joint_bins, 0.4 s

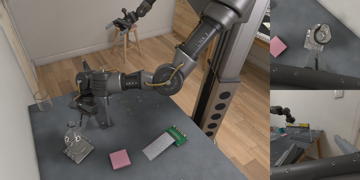R joints 17 55 -61 70 14 50 -135, 503 -362 226, 59 80 -8, 80 -58 11, 110. L joints 32 17 -22 62 -28 -77 -87, 625 349 138, 23 29 -93, 79 -62 0, 6. Torso joints 945. Base. Camera 425 897 816, -4 -75 -67, -100 5 0

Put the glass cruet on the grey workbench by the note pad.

128 128 128 129 128 128 128 255 114 133 170 140 98 122 120 0 128 128 128 128
